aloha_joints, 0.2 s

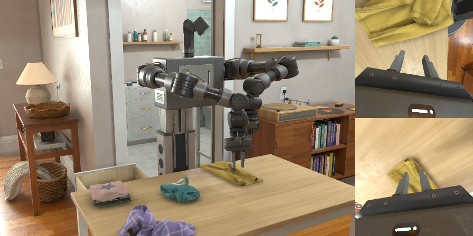R joints 89 2 -109 70 -70 5 3, 576 -47 895, 3 2 -100, -39 -92 -3, 27. L joints 98 18 -112 114 -66 0 67, 441 111 935, -3 -7 -100, -89 46 0, 47. Torso joints 780. Base. Camera 1855 -1007 1445, -87 45 -21, 46 89 -1
[1.703, 0.312, -1.947, 1.991, -1.144, 0.007, 1.170, 0.43, 1.561, 0.033, -1.910, 1.230, -1.217, 0.085, 0.047, 0.24, 0.780, 0.000, 0.000, 0.000]

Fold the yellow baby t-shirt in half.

[1.680, 0.340, -1.940, 1.914, -1.124, 0.027, 1.169, 0.40, 1.545, 0.059, -1.872, 1.189, -1.247, 0.130, 0.143, 0.24, 0.780, 0.000, 0.000, 0.000]
